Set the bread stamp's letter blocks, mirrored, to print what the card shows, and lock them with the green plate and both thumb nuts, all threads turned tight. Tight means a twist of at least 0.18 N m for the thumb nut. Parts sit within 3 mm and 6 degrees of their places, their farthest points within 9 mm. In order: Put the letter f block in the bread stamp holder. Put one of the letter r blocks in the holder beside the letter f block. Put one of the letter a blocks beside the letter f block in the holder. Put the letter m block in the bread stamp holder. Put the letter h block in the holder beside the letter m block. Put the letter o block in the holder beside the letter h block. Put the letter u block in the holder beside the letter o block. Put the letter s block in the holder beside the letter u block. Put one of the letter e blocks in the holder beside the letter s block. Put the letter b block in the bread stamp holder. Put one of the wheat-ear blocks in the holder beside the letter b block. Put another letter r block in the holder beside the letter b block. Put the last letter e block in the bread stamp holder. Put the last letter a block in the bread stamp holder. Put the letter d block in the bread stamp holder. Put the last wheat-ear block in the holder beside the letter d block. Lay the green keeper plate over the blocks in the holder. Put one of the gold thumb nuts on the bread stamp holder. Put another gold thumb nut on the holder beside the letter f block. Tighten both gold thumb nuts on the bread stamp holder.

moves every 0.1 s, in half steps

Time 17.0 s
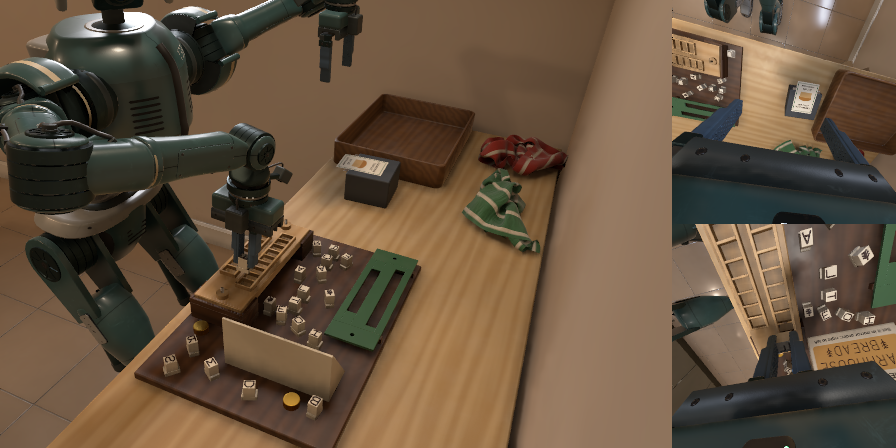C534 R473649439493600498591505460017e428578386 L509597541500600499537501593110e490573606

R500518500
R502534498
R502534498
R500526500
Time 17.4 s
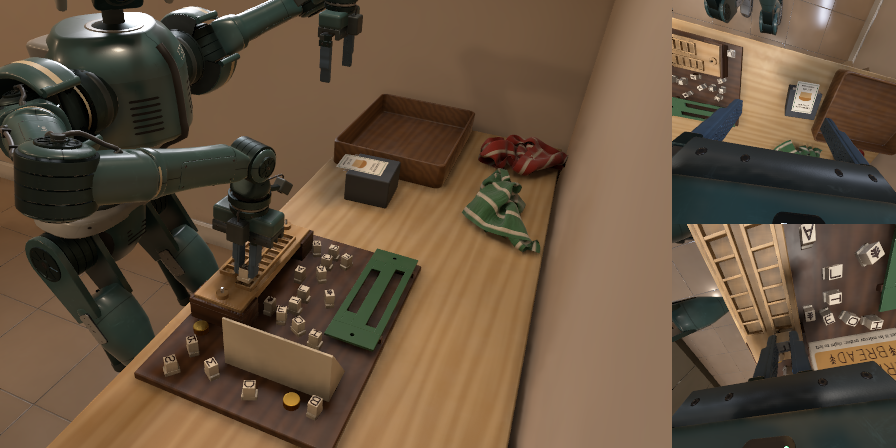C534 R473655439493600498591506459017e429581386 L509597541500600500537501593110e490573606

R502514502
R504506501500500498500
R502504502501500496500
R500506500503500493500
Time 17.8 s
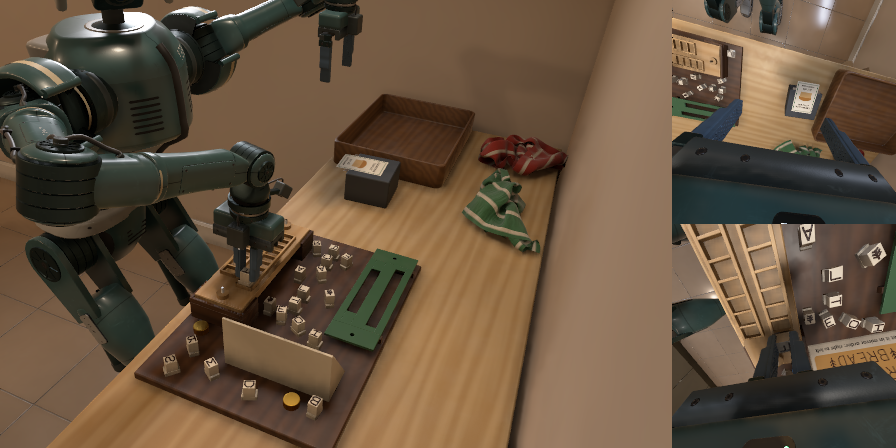C534 R473657439495600498591504459017e429582386 L509597541500600499537501593110e490573606

R498508500505500493500
R498508500505500493500
R498506500503500495500
R500502500502500498500
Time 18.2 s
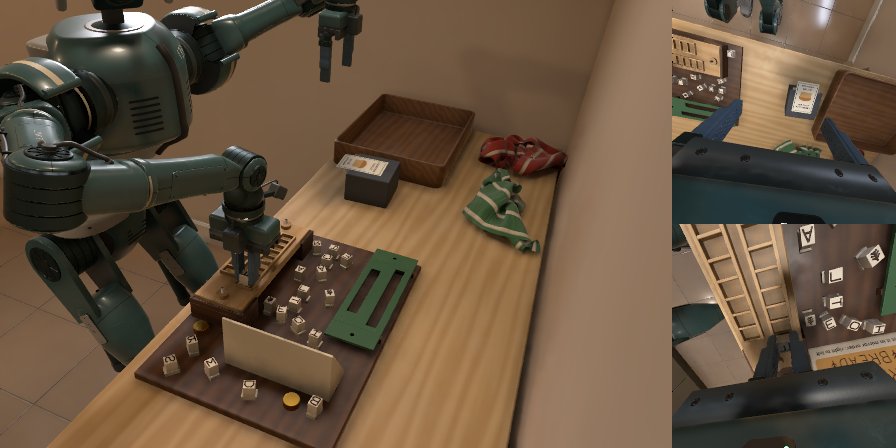C534 R473658439499600501591501459017e426583384 L509597541500600499537501593110e490573606

hold
hold
R500502500500500500510
R500498500500500500507
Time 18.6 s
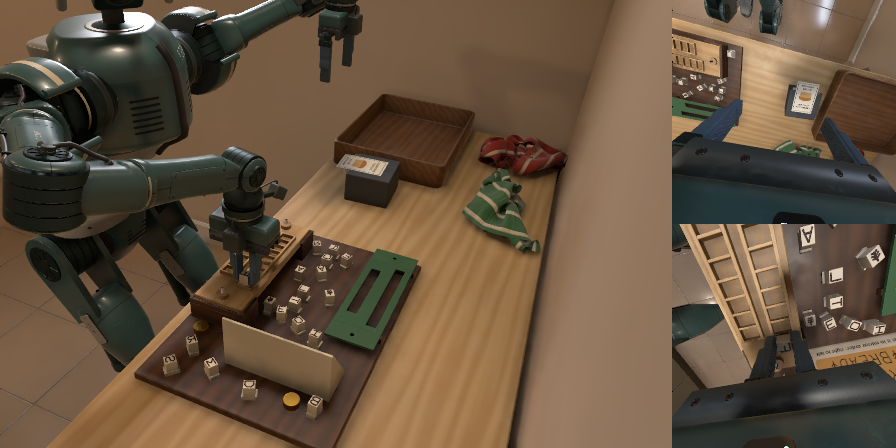C534 R473659439499600501591501459026e426583384 L509597541500600499537501593110e490573606

R500484500
R500470500
R498470498500498500500
R493476491500492500500
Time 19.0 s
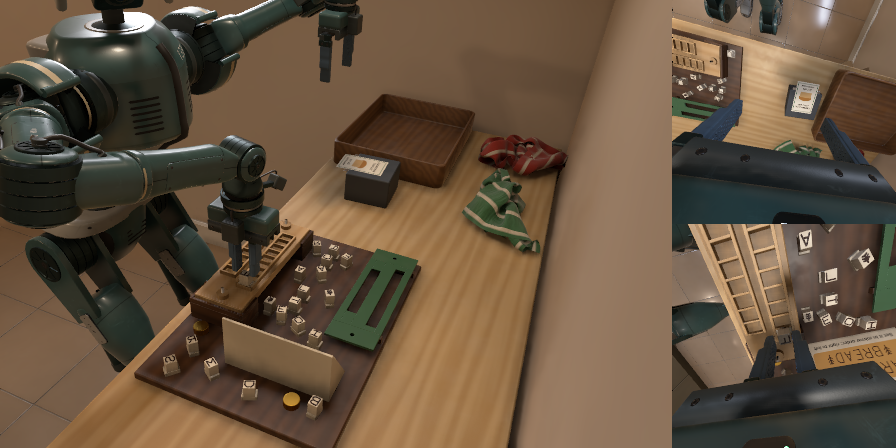C534 R473653438500600501592501461024e425582384 L509597541500600499537501593110e490573606

R482486470500476500500
R468496448500460500500e440502474
R453504428500444500500e413506468
R444512417498434500500
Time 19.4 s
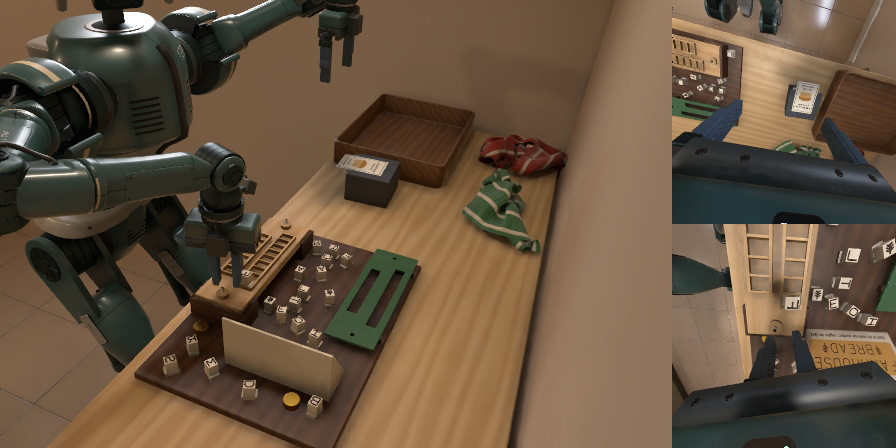C534 R465653426500600502600500493024e412582379 L509597541500600499537501593110e490573606

R443536415498432500500
R448558421500436500500
R461558441500452502500
R474544461498468502500
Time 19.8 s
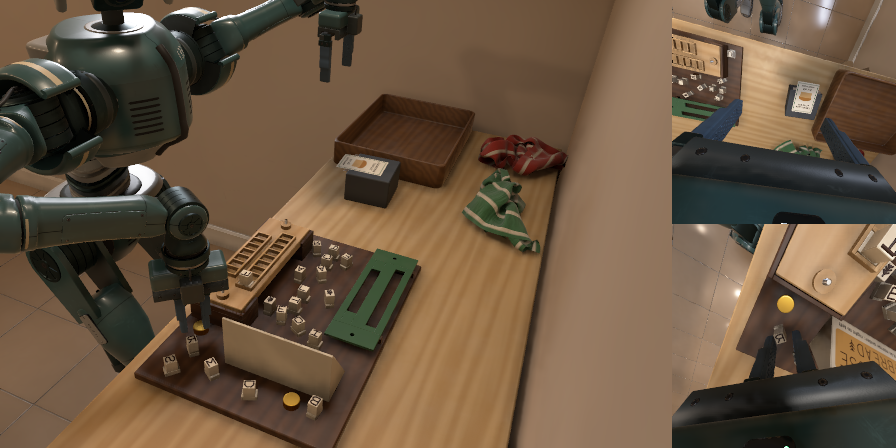C534 R455664411500600502594500534024e393589374 L509597540500600499537501593110e490573606

R489524481498484500500
hold
hold
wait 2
R500514500500498500500
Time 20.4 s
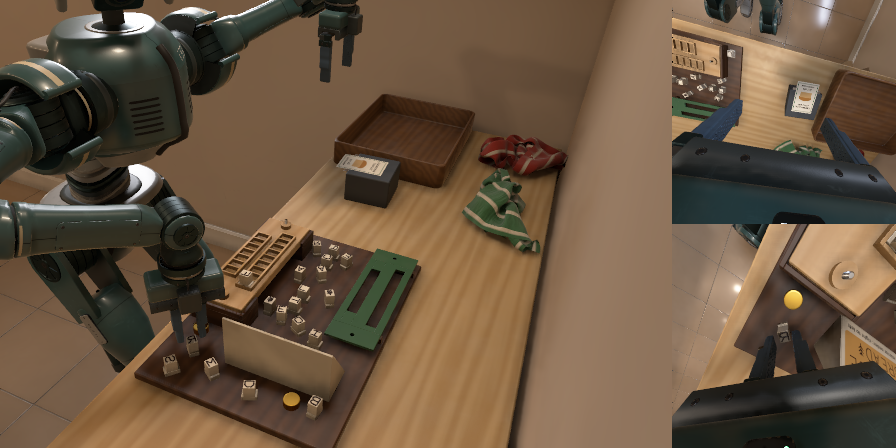C534 R454666409500600501593500538024e391590374 L509597541500600499537501593110e490573606

R500528500
R500526500
R500516500
hold
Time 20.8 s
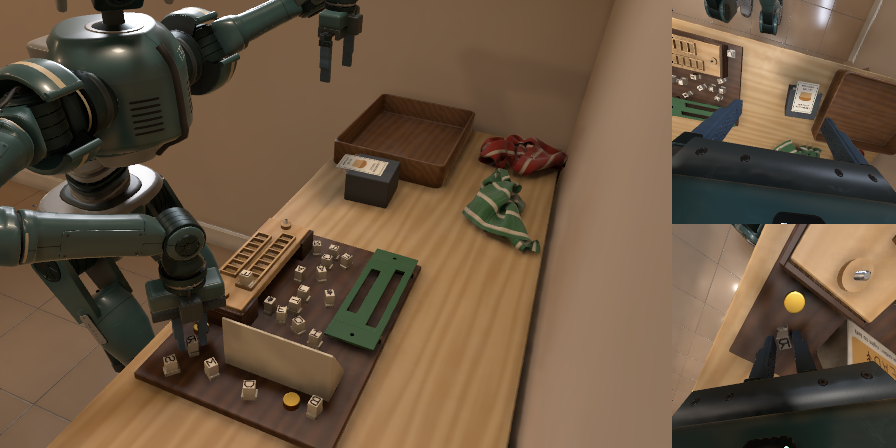C534 R454670409500600501592500538024e393592374 L509597541500600499537501593110e490573606

hold
R500500500500500500476
hold
hold
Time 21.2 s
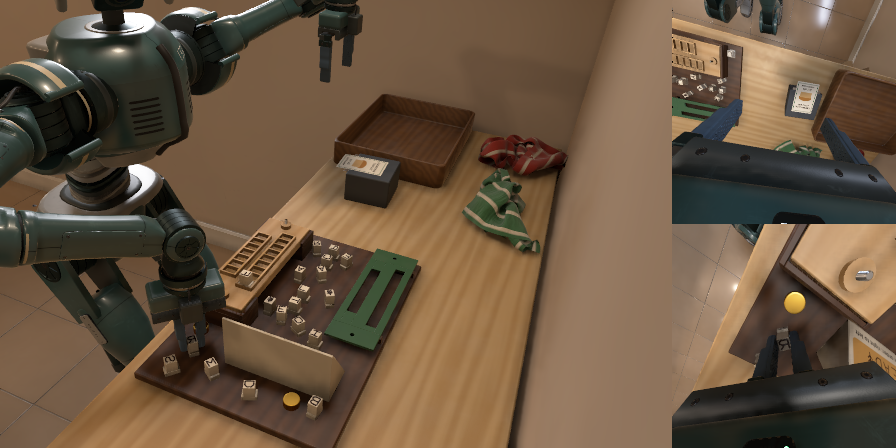C534 R454671409500600501592500538016e393592374 L509597541500600499537501593110e490573606

hold
hold
hold
R505484507500512500500
R510464515500526500500
